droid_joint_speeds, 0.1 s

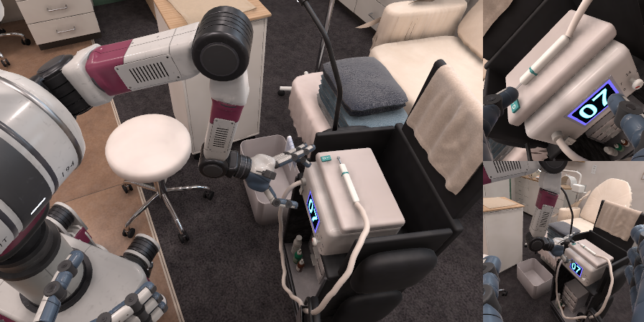R joints 132 77 68 139 1 -20 -9, 437 -77 1122, 15 99 -7, 96 -13 24, 126, tips 0 -75 145, 23 74 147, 0 74 147, -23 74 147. L joints 133 14 -7 127 4 79 47, 604 388 826, 87 31 -38, -1 -77 -64, 92, tips 0 56 145, 23 -99 133, 0 -54 147, -23 -98 133. Torso joints 130. Camera 659 -182 1593, -22 59 -77, 93 36 1

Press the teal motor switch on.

[0.00, 0.00, 0.00, 0.00, 0.00, 0.00, 0.00, 0.00, 0.000, 0.000, 0.000, 0.000, 0.000, 0.000, 0.000, 0.000, 0.000, 0.000, 0.000, 0.000, 0.64, -0.10, -0.50, -0.06, -0.37, -1.11, -0.25, 0.27, 0.000, 0.000, 0.000, 0.000, 0.000, 0.000, 0.000, 0.000, 0.000, 0.000, 0.000, 0.000, 0.000]
